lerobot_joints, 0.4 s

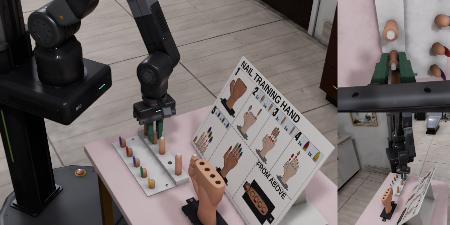R joints 1 46 110 0 25 34, 437 -71 47, -1 0 -100, -57 -82 1, 16. Torso joints 506. Camera 1022 -1111 1018, -37 71 -60, 89 46 0
{"j1.pos": 0.8, "j2.pos": 46.2, "j3.pos": 109.6, "j4.pos": -0.3, "j5.pos": 24.6, "j6.pos": 34.1, "grip.pos": 14, "t1.pos": 505.7}

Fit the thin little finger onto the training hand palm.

{"j1.pos": 1.8, "j2.pos": 36.5, "j3.pos": 107.0, "j4.pos": -0.2, "j5.pos": 36.9, "j6.pos": 33.0, "grip.pos": 0, "t1.pos": 505.7}
